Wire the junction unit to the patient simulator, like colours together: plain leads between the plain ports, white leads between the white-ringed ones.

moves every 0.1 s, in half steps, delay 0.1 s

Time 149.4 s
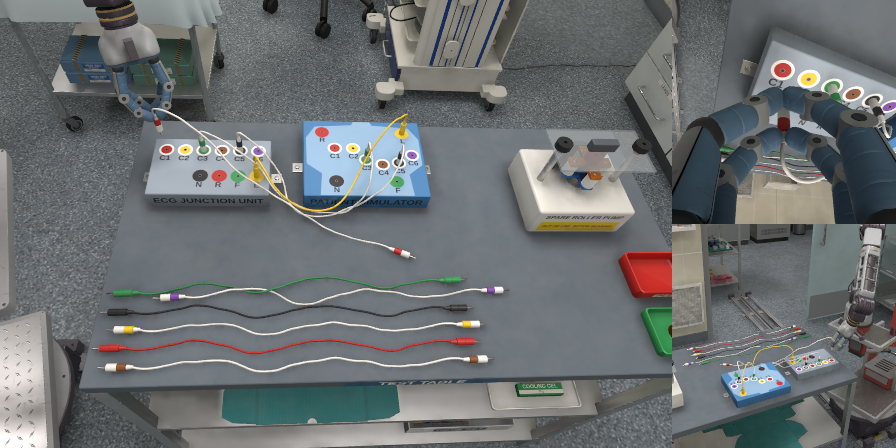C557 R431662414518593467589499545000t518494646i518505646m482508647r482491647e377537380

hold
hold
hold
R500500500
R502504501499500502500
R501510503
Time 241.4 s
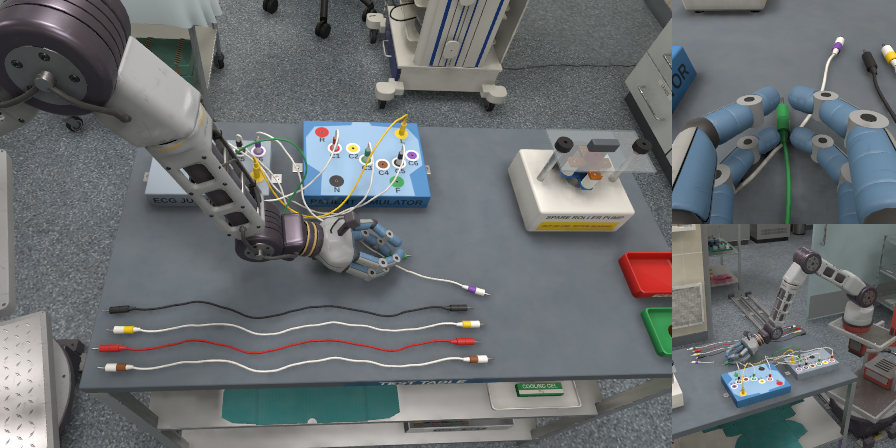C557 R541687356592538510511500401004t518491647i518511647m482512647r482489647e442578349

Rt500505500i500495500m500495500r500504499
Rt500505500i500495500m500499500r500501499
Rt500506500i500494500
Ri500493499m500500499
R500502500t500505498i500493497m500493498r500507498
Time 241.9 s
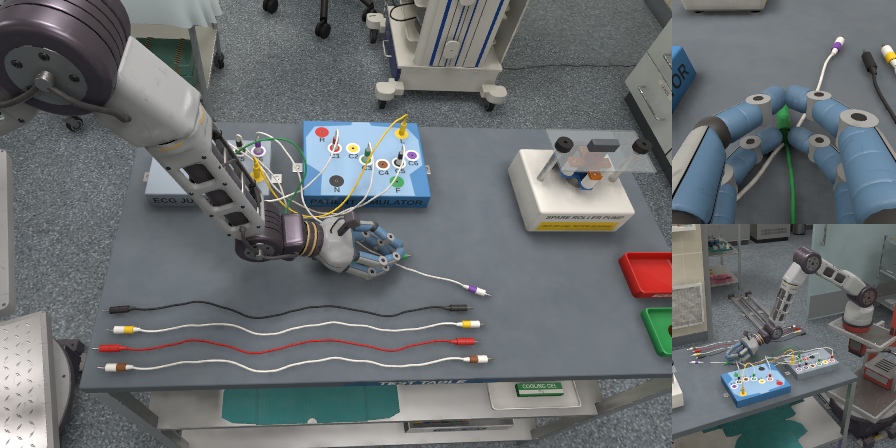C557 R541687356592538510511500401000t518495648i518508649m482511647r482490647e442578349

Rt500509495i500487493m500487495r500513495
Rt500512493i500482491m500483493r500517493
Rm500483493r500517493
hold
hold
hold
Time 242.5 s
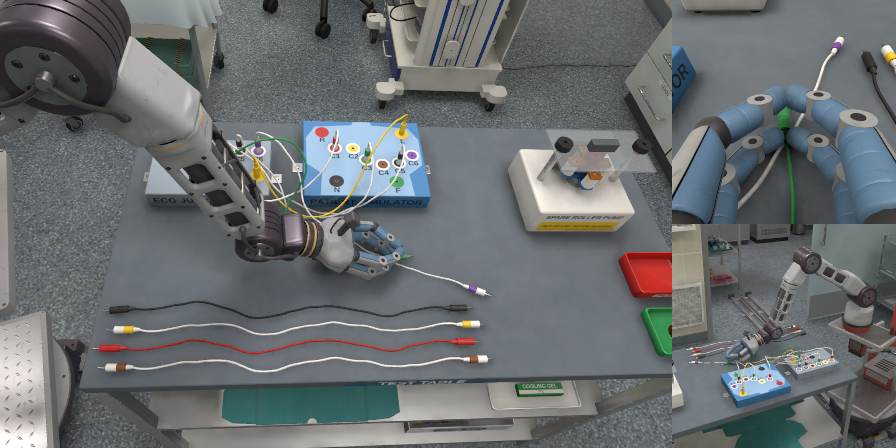C557 R541687356592538510511500401000t518497647i518507648m482509647r482492647e442578349

hold
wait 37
R497486501500498500500
R494468504498498499500
R490446509491494501500
R490438515482490504500
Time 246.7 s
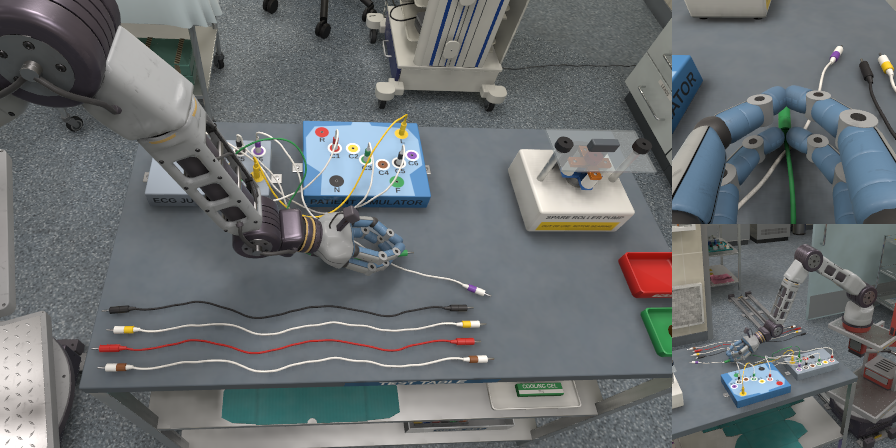C557 R540682357592538511512498401000t518497647i518507648m482509647r482492647e440575349

R493442514476488506500
R498462512473486509500
R498470510471484509500r500516492
R500474511471484509500
R501474509472484511500
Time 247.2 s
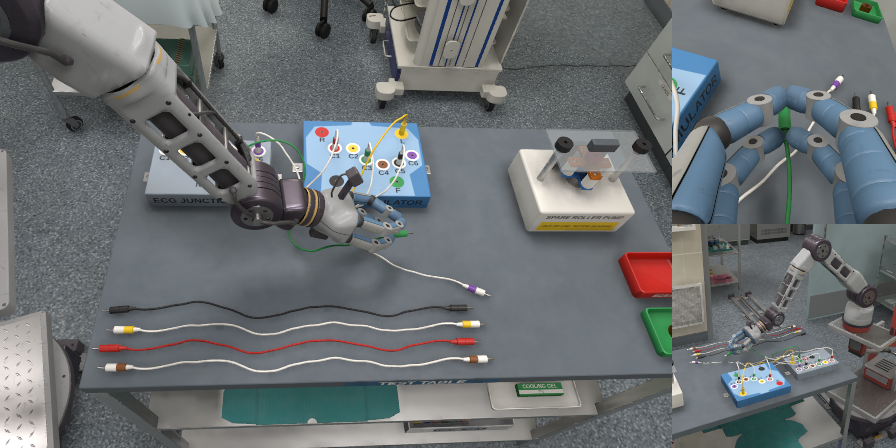C557 R539670360588546512525476406000t518497647i518507648m482509647r482492647e431564350

R503476510472484511500
R503474510473482509500
R502478511471482509500
R503476510471482509500
R502478511472482511500
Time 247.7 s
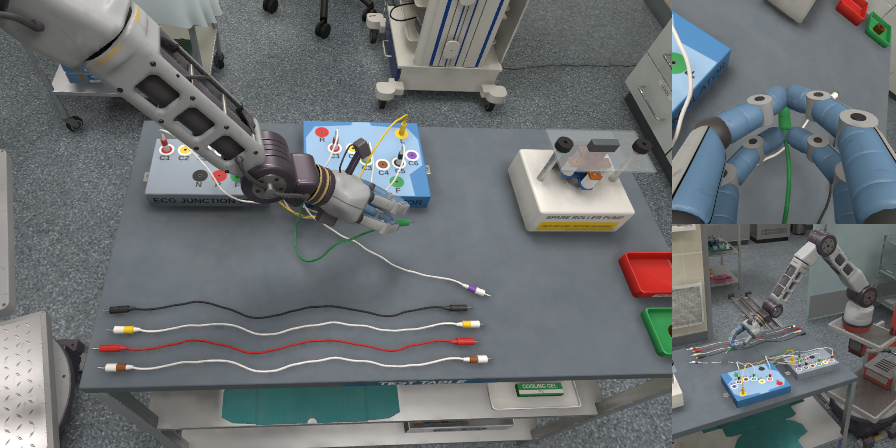C557 R539664363582557512542455421000t518497647i518507648m482509647r482492647e425558352

R505476510473482509500
R505478510473482509500
R505480510473482509500
R506478513473482509500
R507478515473480509500
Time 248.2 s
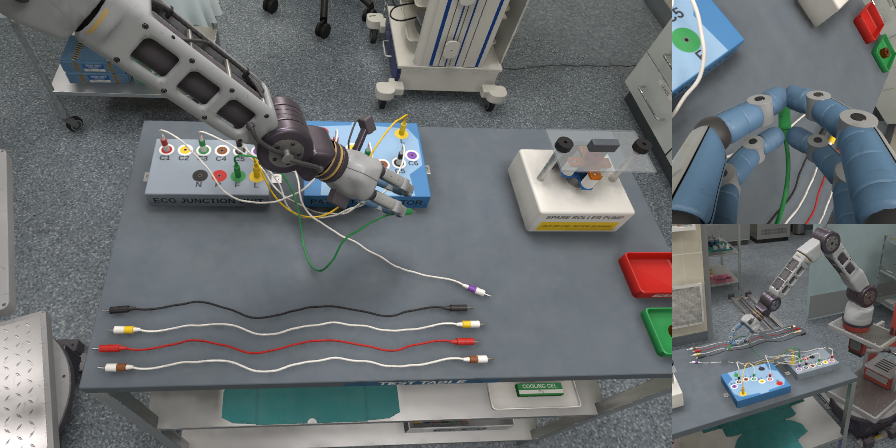C557 R540658366575566509559441444000t518497647i518507648m482509647r482492647e422555353

R506480517472478511500
R506482517472478511500
R506482519472476511500
R505484521472476511500
R504486525472476511500
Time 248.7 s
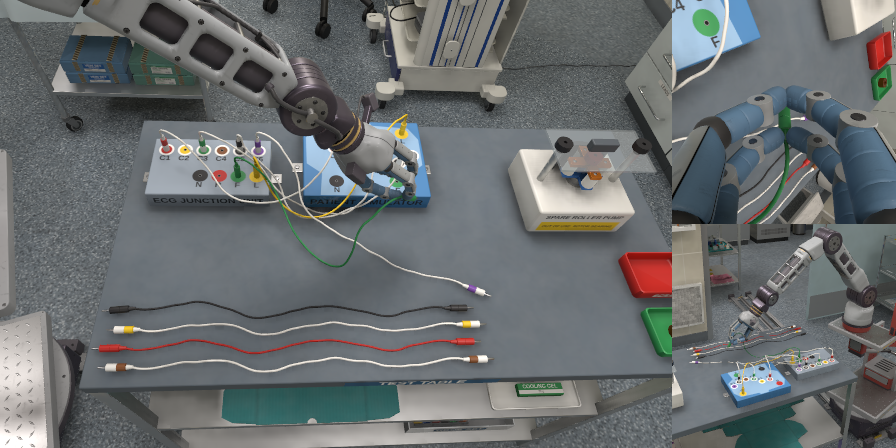C557 R542653370566575505573437475000t518497647i518507648m482509647r482492647e421555356

R504488525474476512500
R504490525474476514500
R505492525474476514500
R505494525476476512500
R503494527476474512500
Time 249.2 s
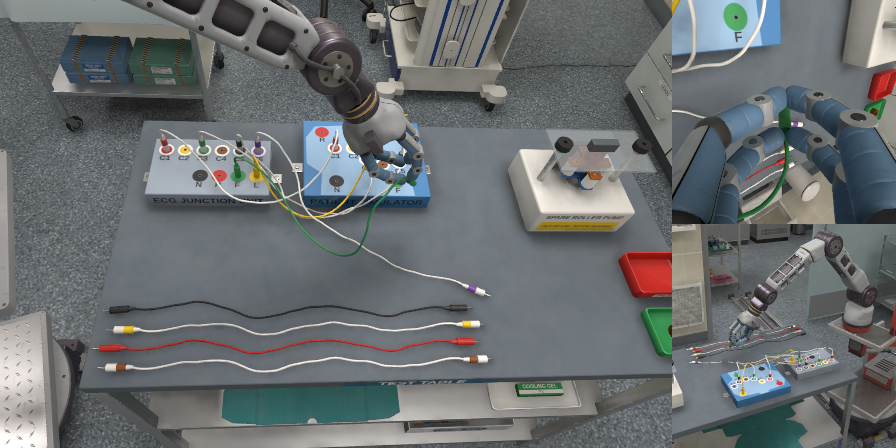C557 R542651377556583499582444508000t518497647i518507648m482509647r482492647e423557361

R503496527475474514500
R503498527475476514500
R503498527475476514500
R501498526475474516500
R503500527477474517500
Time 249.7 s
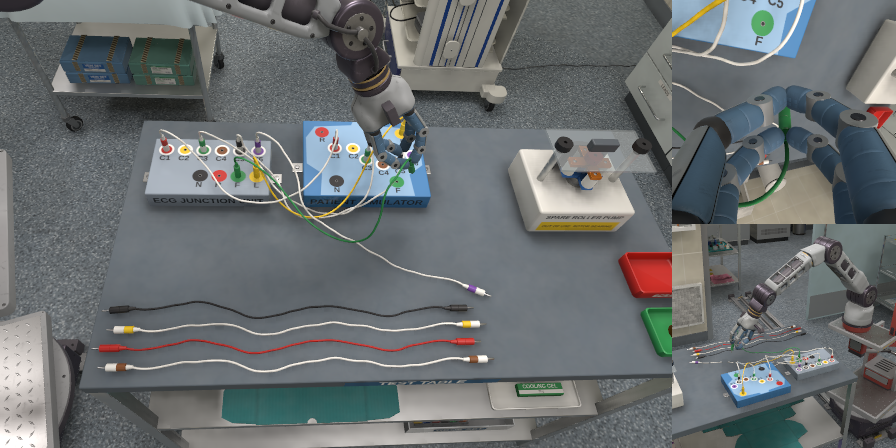C557 R543650384546588491583461540000t518497647i518507648m482509647r482492647e427562366

R503502527477476515500
R503506527477476515500
R502508529477474517500
R504516529478476520500
R504536536480478518500
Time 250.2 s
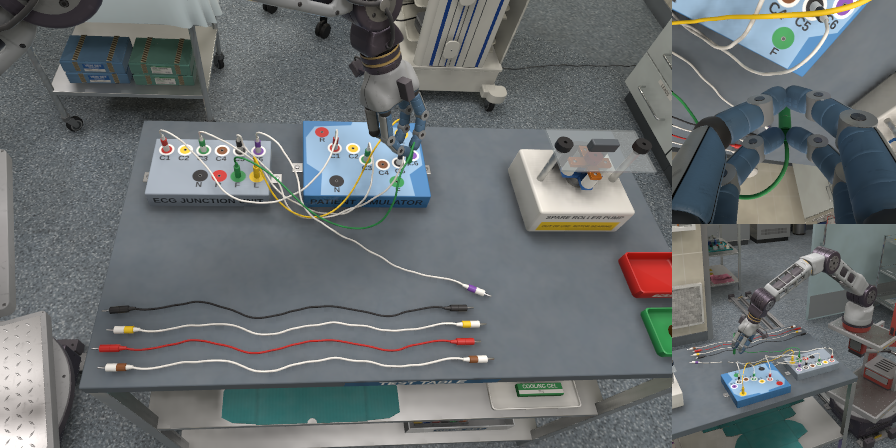C557 R543651391535592480575485565000t518497647i518507648m482509647r482492647e432571374

R506556536484482515500
R504558525490488511500
R502548511495496507500
R501528503
hold
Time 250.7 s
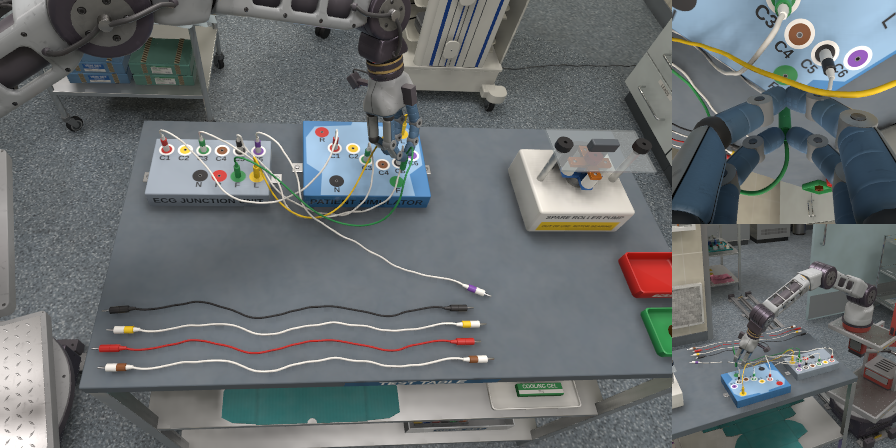C557 R544664397527593474568501574000t518497647i518507648m482509647r482492647e439585381

hold
hold
hold
hold
hold
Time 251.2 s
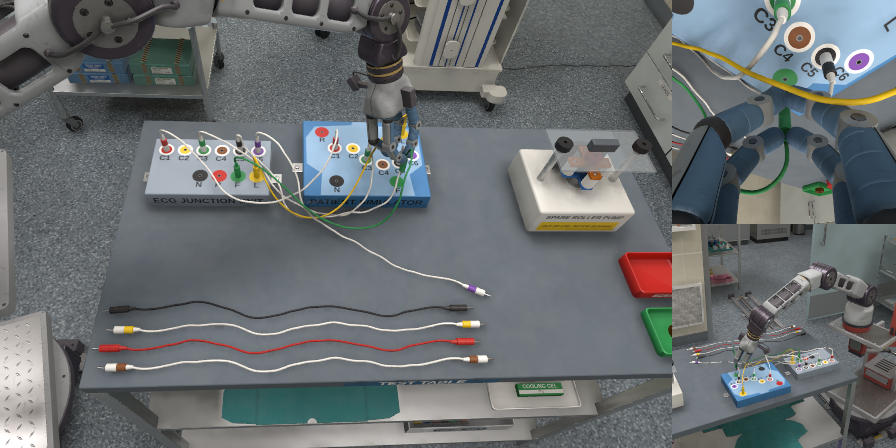C557 R544665397527593474568501574000t518497647i518507648m482509647r482492647e440586381

hold
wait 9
R500504500502500501500
R499508502505500504500
R499510502505500504500
R499510502506500502500
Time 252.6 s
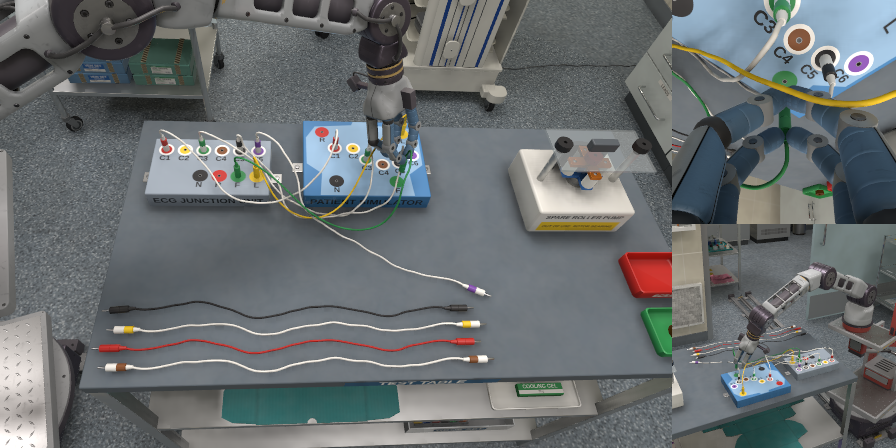C557 R543665398526593476568500574000t518497647i518507648m482509647r482492647e440587381

R497510501
R500512500502500501500
R500512500
R500512500
R500512500
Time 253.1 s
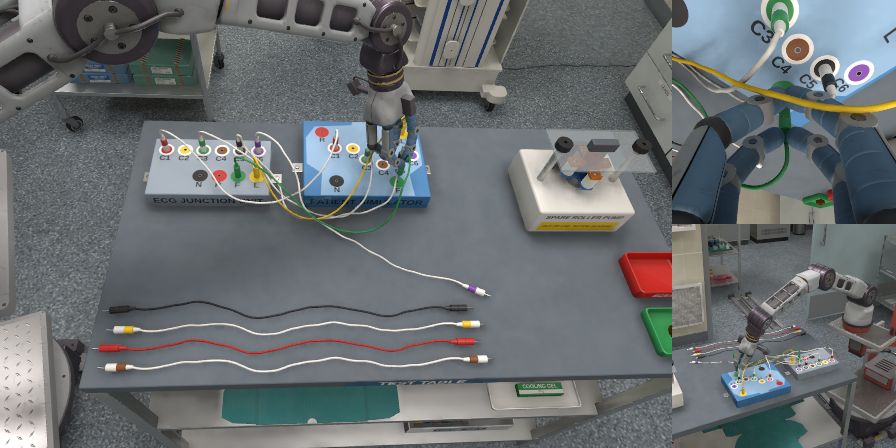C557 R543669398525594478568499574000t518497647i518507648m482509647r482492647e441587380

R500512500
R500512500
R500512500
R500512500
R500510500
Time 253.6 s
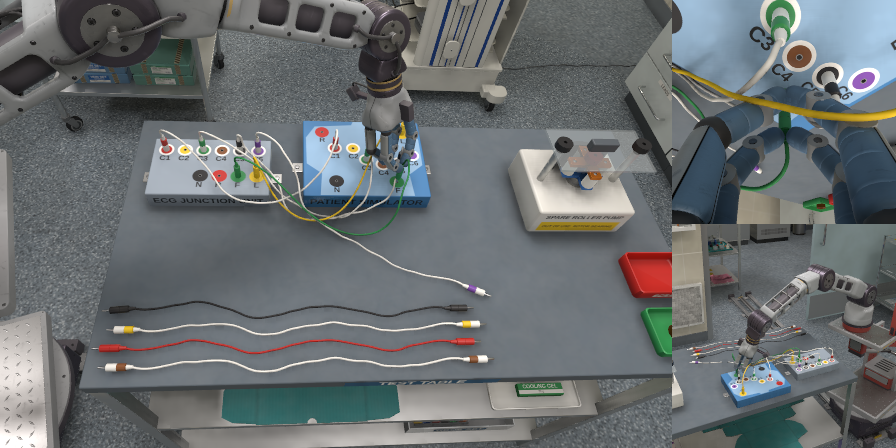C557 R543672398525594478568499574000t518497647i518507648m482509647r482492647e441588380

R500512500
R500514500
R500514500
R498516499
R498520499
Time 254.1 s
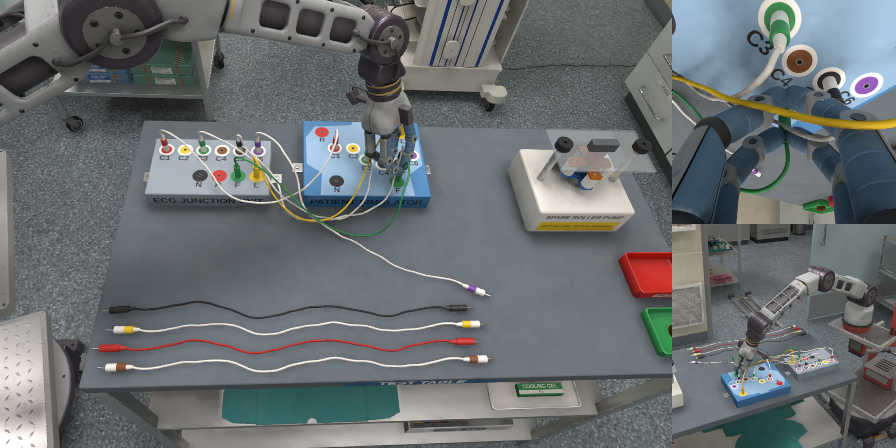C557 R543674398526594478568499574000t518497647i518507648m482509647r482493647e442589380

R500522500
R500522500
R500524500
R498524499
R498524499
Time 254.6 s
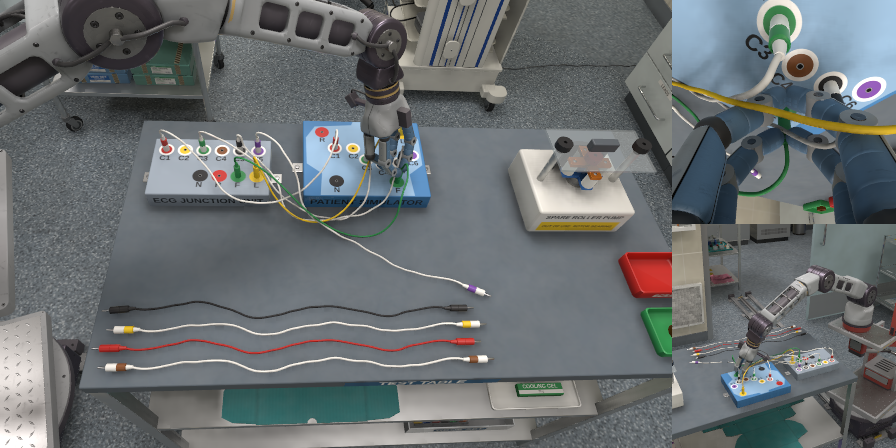C557 R543675398526594478568498574000t518497647i518507648m482509647r482492646e442590381

Rr500516494
hold
R502502501500500500500
hold
hold
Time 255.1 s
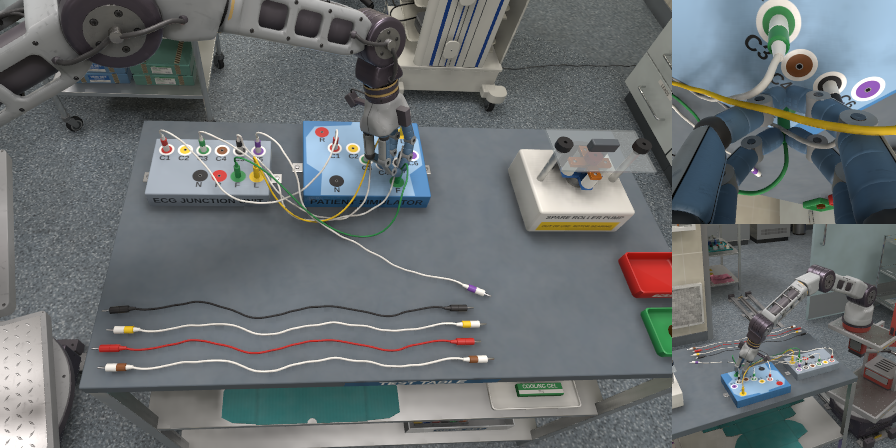C557 R543675398527593477568498574000t518497647i518507648m482508647r482491647e441589381

hold
hold
R500500500500500500500
hold
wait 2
R500500500
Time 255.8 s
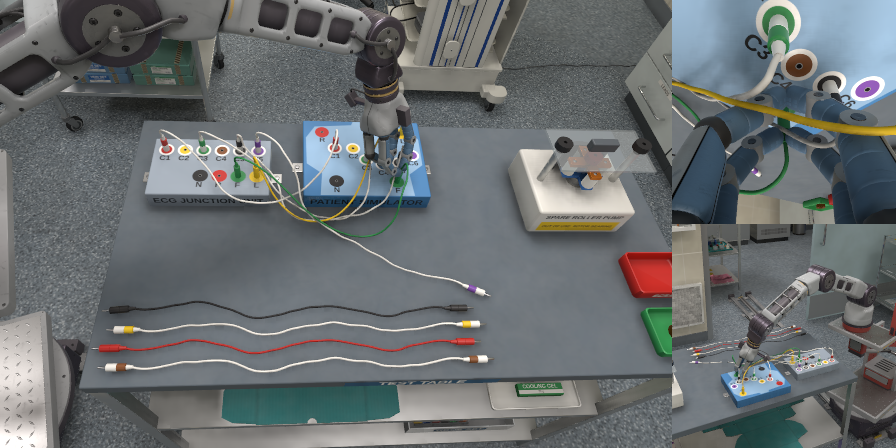C557 R543675398527593477568498574000t518497647i518507648m482508647r482492647e441589381

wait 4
Rt500506496i500488494m500490495r500511495
Rt500496499i500499497m500499498r500501498
Rt500490499i500507498m500505499r500495499
Rt500491500i500508500m500506500r500494500
Rm500506500r500494500
Rm500503500r500497500
Ri500501500
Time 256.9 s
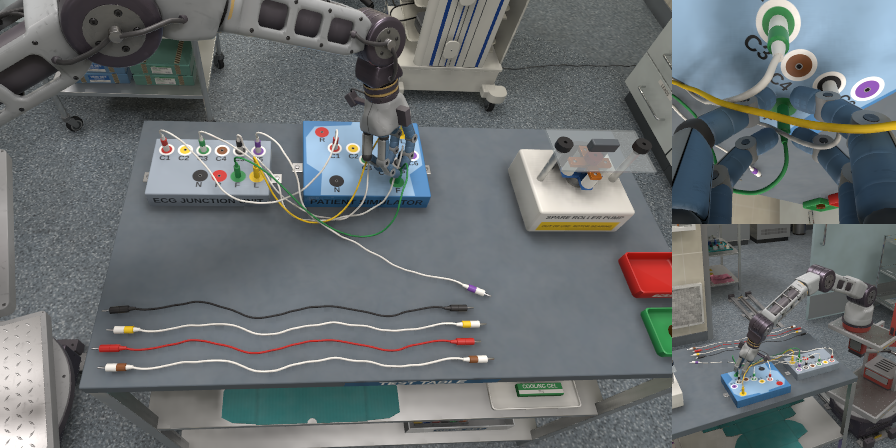C557 R543675398527594477568498574011t518486647i518513647m482514647r482486647e441589381

R499498502
R492484505503498503500
R484466509506500500500
R485450507515508493500
R490444505522516487500m500499500
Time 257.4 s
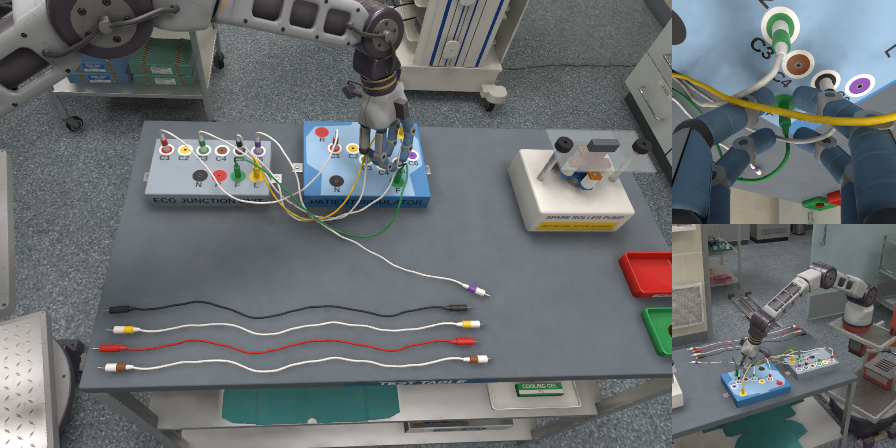C557 R541670400527594481568495573013t518486647i518514647m482515646r482485647e440585380

R498450495526522486500
R503462491526522488500
R508470484526524488500
R511474481524524488500
R515482478523524489500
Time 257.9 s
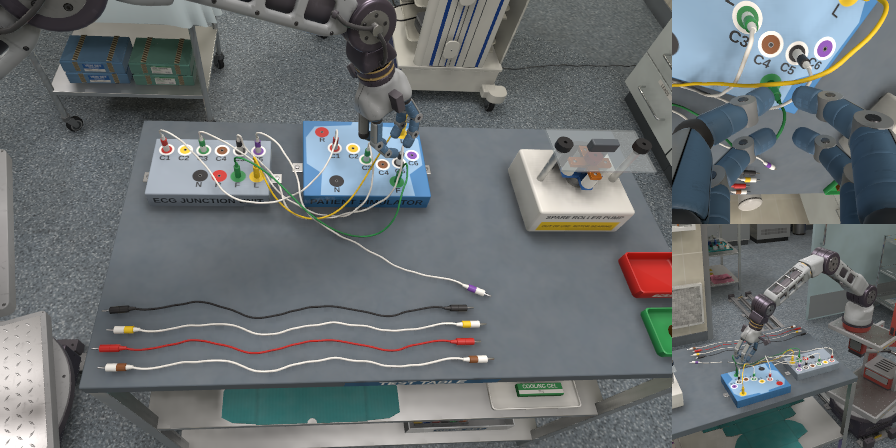C557 R542658398537593497579471554013t518486647i518514647m482514646r482485646e433572374

R518486475525526490500
R519490473525526490500
R519490473523526489500
R517494472523528489500
R517494470523528489500
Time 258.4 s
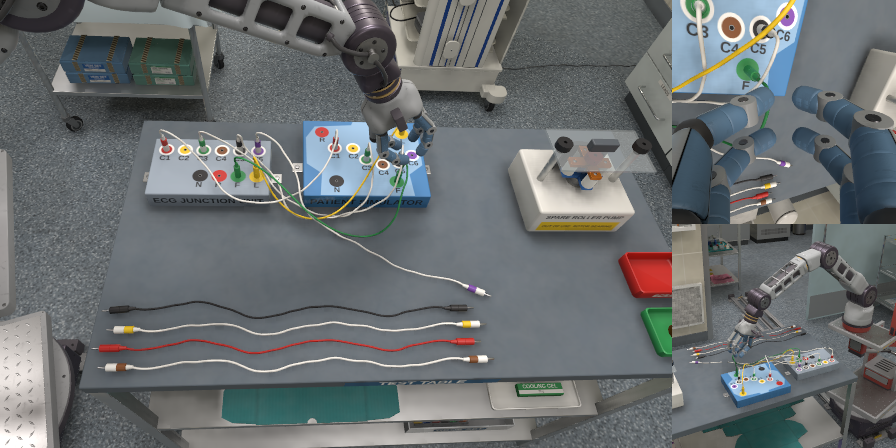C557 R547655391546589507585454525013t518486647i518514647m482514646r482485646e432567367

R519496471522526491500
R519498471522526491500
R518500468522528491500
R517498470522528491500
R517500470522528491500
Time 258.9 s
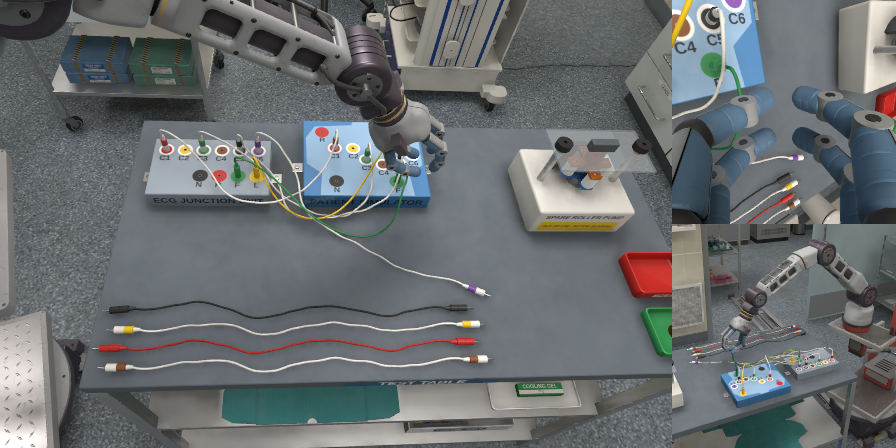C557 R553654383556582513583445491013t518486647i518514647m482514646r482485646e431566361

R516500468521528489500
R516502468521528491500
R516502468522528491500
R516504468522528491500
R516502468521528491500
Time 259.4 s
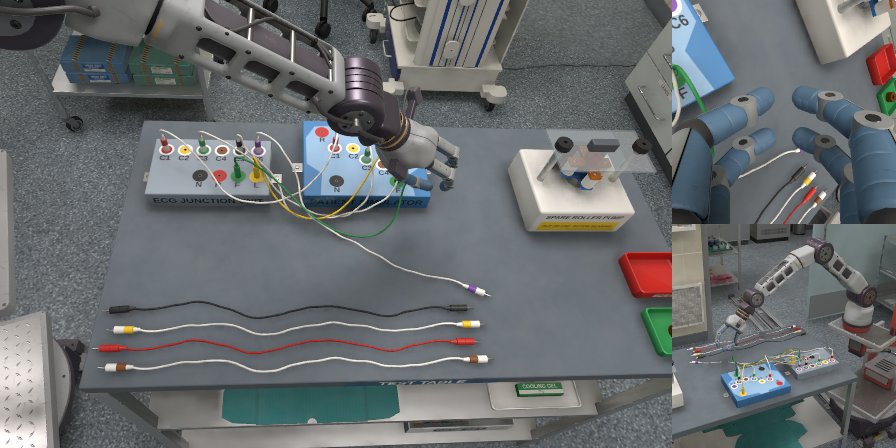C557 R558654374566574513571444458013t518486647i518514647m482514646r482485646e432565357

R516504468521528489500
R516506468521528489500
R516506468521528491500
R516504468521528491500
R515506465521528489500
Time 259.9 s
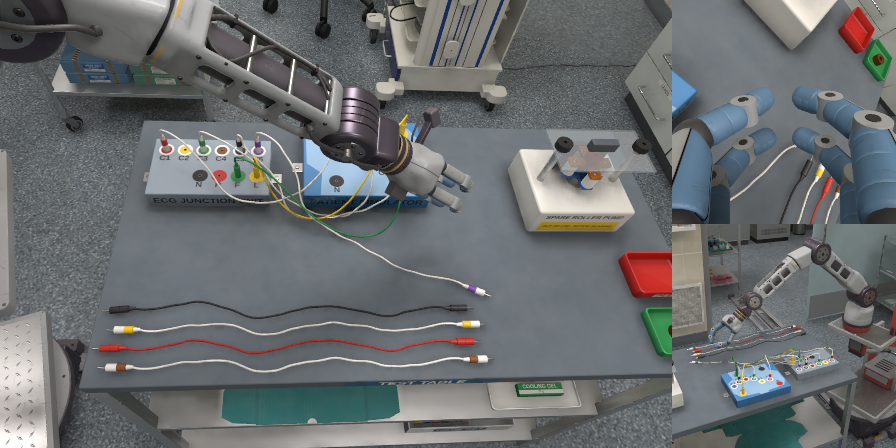C557 R562655365575565509551450430013t518486647i518514647m482514646r482485646e433566354

R515510465521528489500
R514512469519528488500
R513514471519526488500
R512516473519526488500
R514518473519526488500
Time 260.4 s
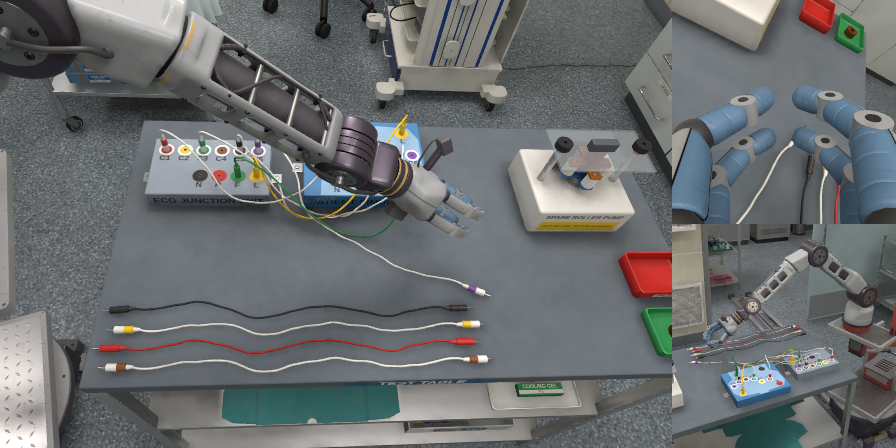C557 R567657356583556500526462411013t518486647i518514647m482514646r482485646e435569352

R513520475519526488500
R511524476519526488500
R510524478519526488500
R510528480518526487500
R509528482518526487500
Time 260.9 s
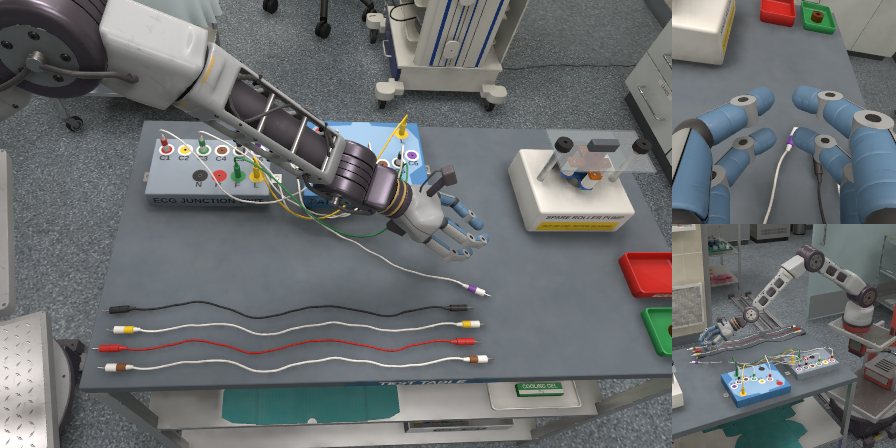C557 R570663349587547489500478402013t518486647i518514647m482514646r482485646e440575352

R508532484518526487500
R509536486518526485500
R509544486518524485500
R510560485512520490500
R512572485508516495500
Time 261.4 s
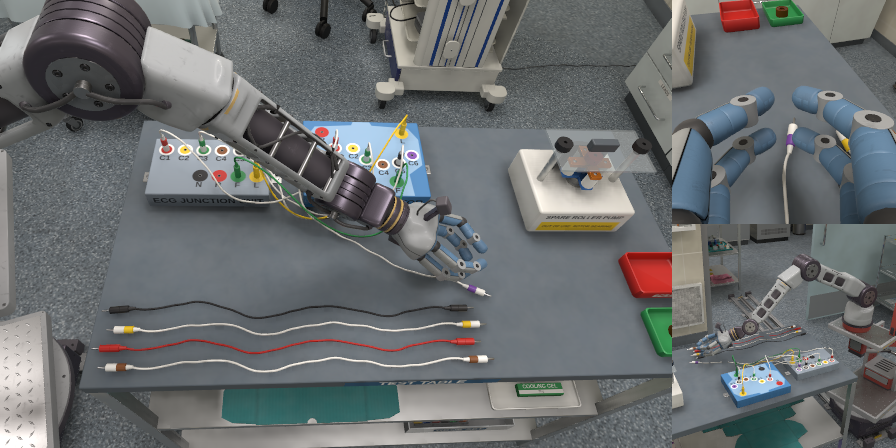C557 R573673345589539476475497403013t518486647i518514647m482514646r482485646e445585354

R510568491505510498500
R506548496
R503526499
R503508499499500502500
hold
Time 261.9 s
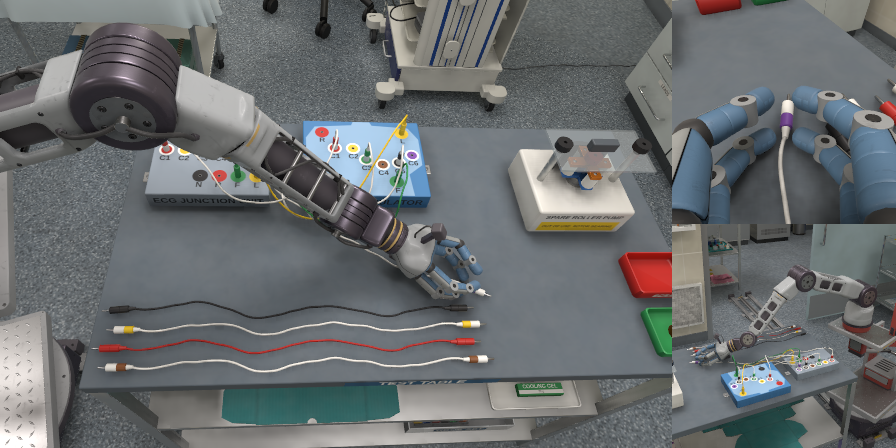C557 R575686343588539472469500405013t518486647i518514647m482514646r482485646e451597355

R500500500
hold
R503496499501502498500
R503492497
R505490498499502497500
R505490498
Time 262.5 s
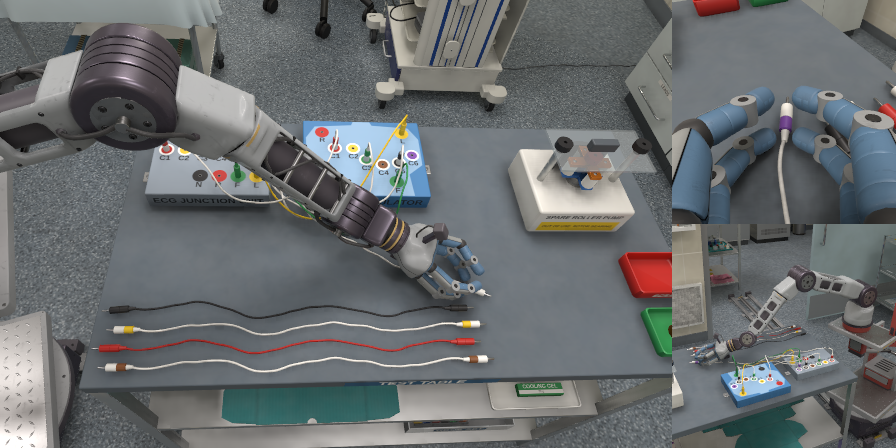C557 R575686342587539471468500405013t518486647i518514647m482514646r482485646e451597355

R504496500498502499500
R501500498
R500508500
R501510498
R500512500
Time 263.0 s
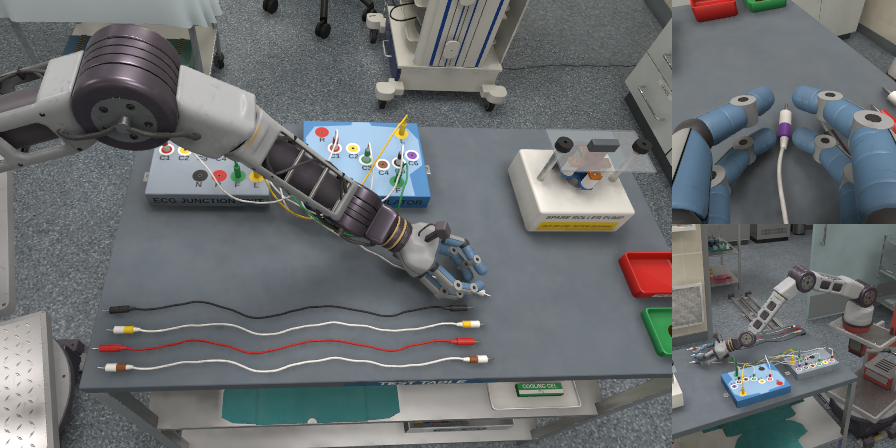C557 R576685342587538469467500406013t518486647i518514647m482514646r482485646e451598356

R500510500
R500510500
R500510500
R500500500
hold
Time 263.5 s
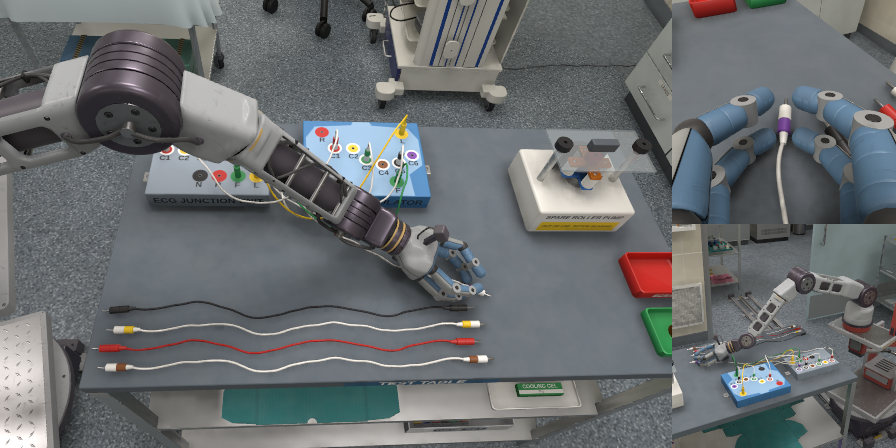C557 R576687342588537469467500406013t518486647i518514647m482514646r482485646e452599356

hold
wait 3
Rt500504500i500497500m500498500r500503500
Rt500505500i500495500m500496500r500505500
R500502500t500505500i500495500m500496500
Rt500505500i500495500m500495500r500505500
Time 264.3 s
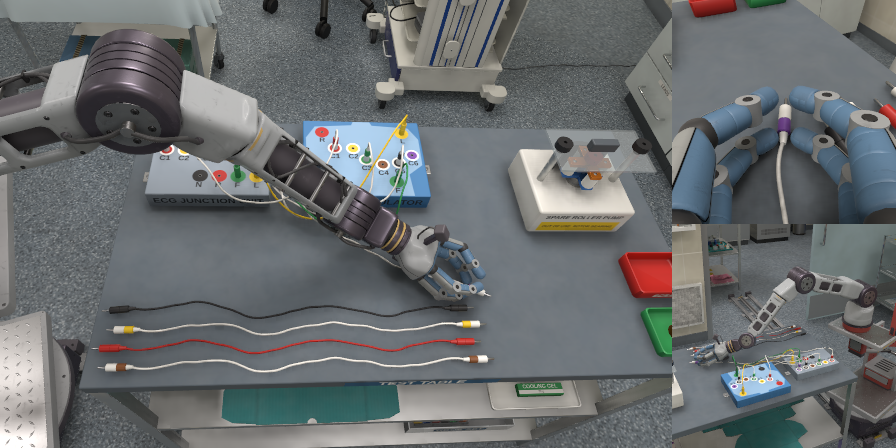C557 R576687342587538469467500406006t518490647i518511647m482512646r482488647e451599356

Rt500505500i500495500m500495500r500505500
Rt500504500i500495500m500495500r500505500
Rt500502498i500497498m500496498r500504498
Rt500505497i500492496m500492496r500508496
Rt500503498i500496497m500495497r500505497
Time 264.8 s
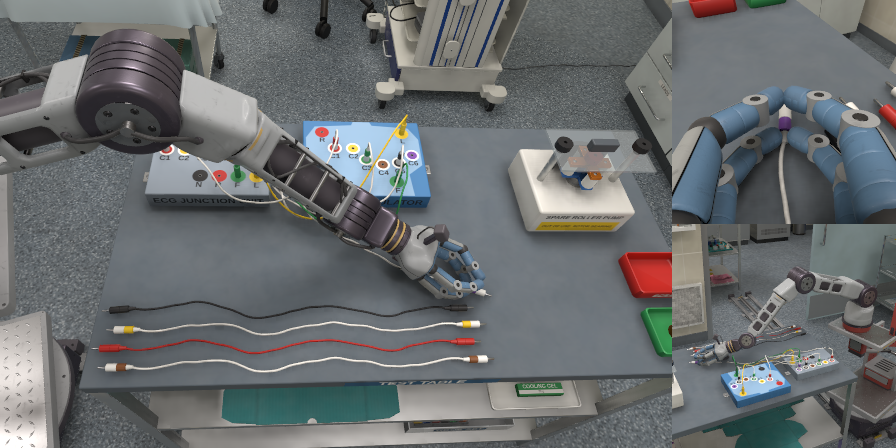C557 R576687342587538469467500406000t518494646i518507647m482510647r482491647e451599356

Rt500504498i500494497m500493497r500507497
Rt500508497i500489495m500488495r500512495
Rt500509496i500487494m500486494r500514494
hold
R497494501
R494478504
R491456512498496499500
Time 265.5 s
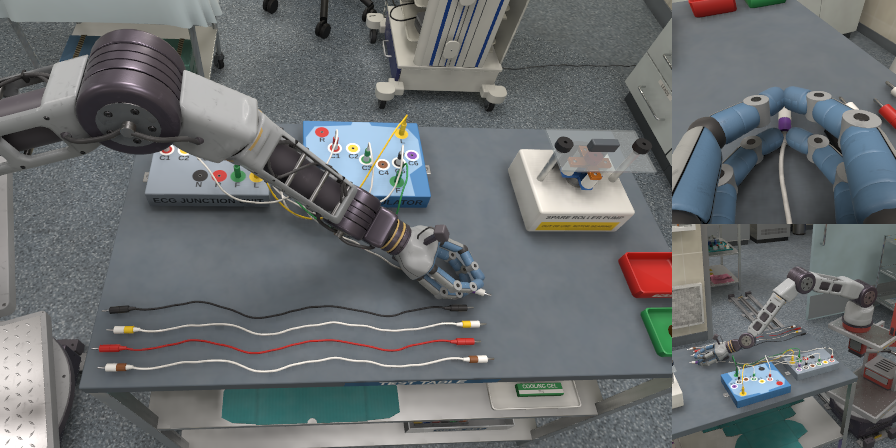C557 R576687342587538469467500406000t518495646i518506646m482509646r482492646e451599356

R489438519494486504500
R488436521488480510500
R490450520482476513500
R495466519482474515500
R496470518482474515500
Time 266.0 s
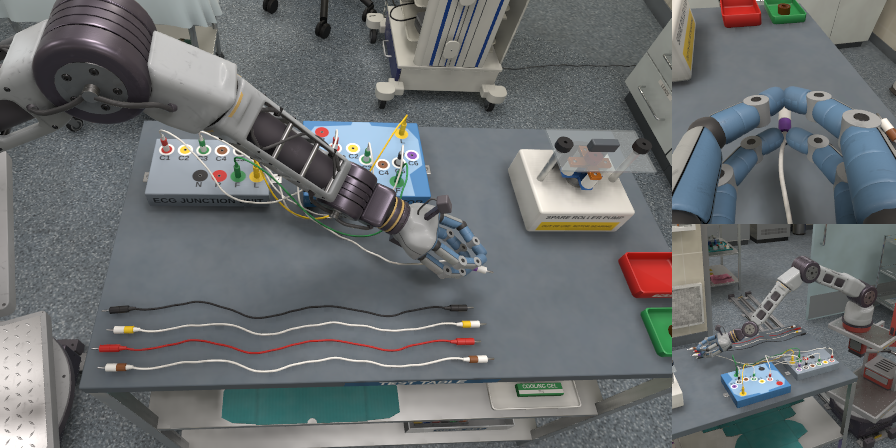C557 R573673347589540478480490403000t518495646i518506646m482509646r482492646e446586355

R496472518480474514500
R495472519480474514500
R494474521481472512500
R496476522481472512500
R496478522479474511500
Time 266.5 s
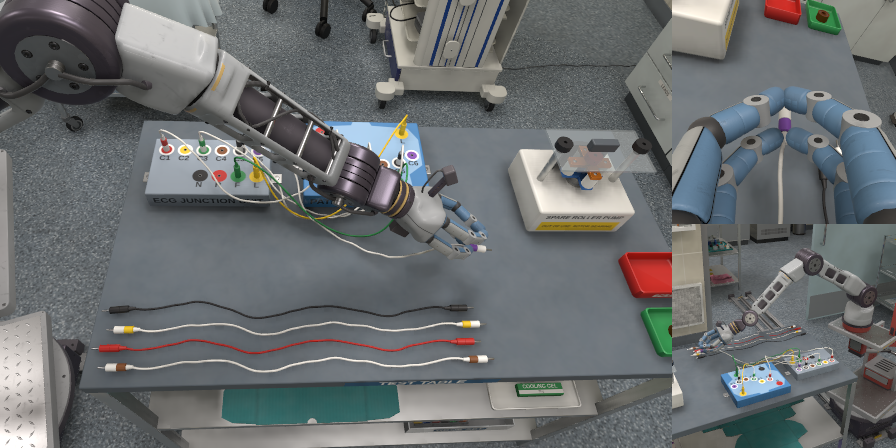C557 R572665353587549491507470405000t518495646i518506646m482509646r482492646e441578353

R495476524479474509500
R495480524479472509500
R495480524479472509500
R497480526479474509500
R495480530478472509500
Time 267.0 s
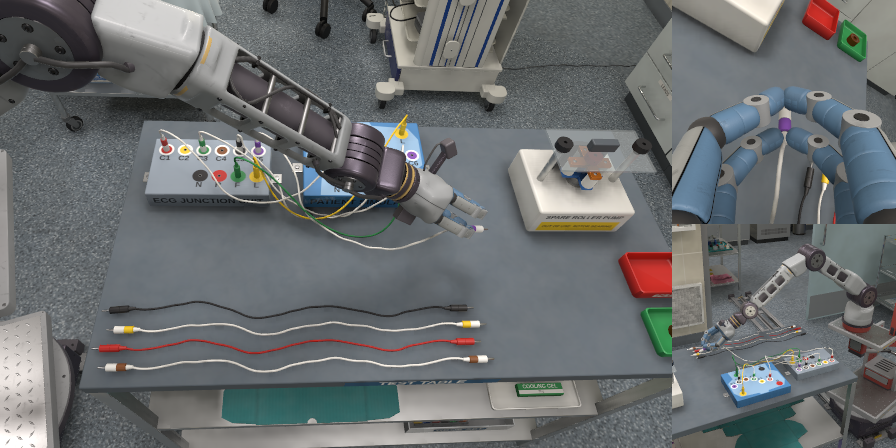C557 R570660359583556502534454418000t518495646i518506646m482509646r482492646e438573353

R495482530478472509500
R496482528478472509500
R496484528478472507500
R493484530478472507500
R493486530478472507500
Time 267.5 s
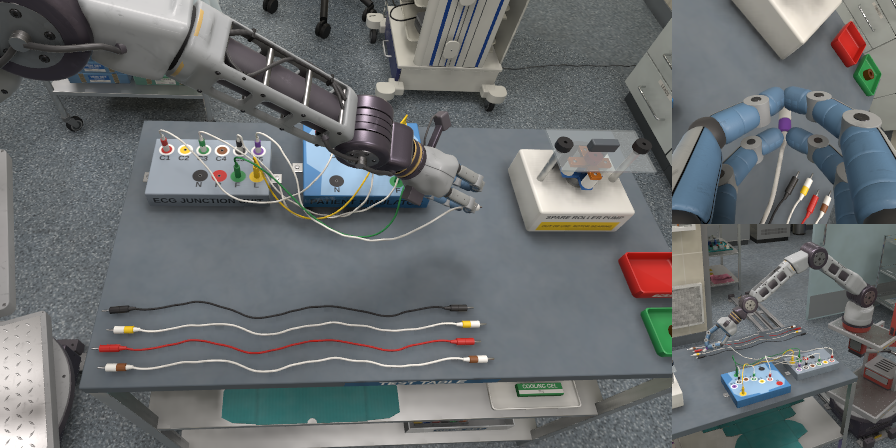C557 R568655367577564510556442441000t518495646i518506646m482509646r482492646e437571354

R493488530478472507500
R493488530478472507500
R493490531478472507500
R491490529478472507500
R491492529478474507500
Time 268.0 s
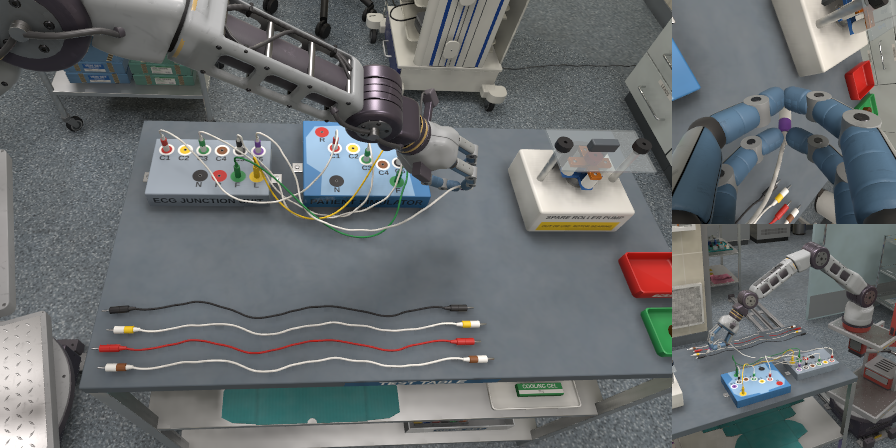C557 R566652375569571515572436472000t518495646i518506646m482509646r482492646e436571357

R491492529476474506500
R491494531476472506500
R490494528476472506500
R490494526478472507500
R491494529478474507500
